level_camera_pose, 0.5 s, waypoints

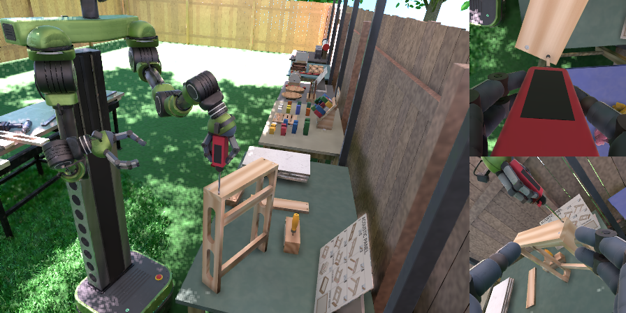R -286 470 901, 98 20 -5, -17 60 -78, 54, tips 0 -36 145, 12 35 146, -12 35 146. L -20 472 895, -1 100 -1, 92 0 -38, 35, tips 0 25 143, 12 -27 146, -12 -26 146. Base. Camera 1867, 3 46 89, 100 -6 0
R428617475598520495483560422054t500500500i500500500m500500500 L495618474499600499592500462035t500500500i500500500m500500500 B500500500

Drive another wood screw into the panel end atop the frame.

R429618475598520495483560422055 L495623474498600500592502460020t500460478i500535486m500534486
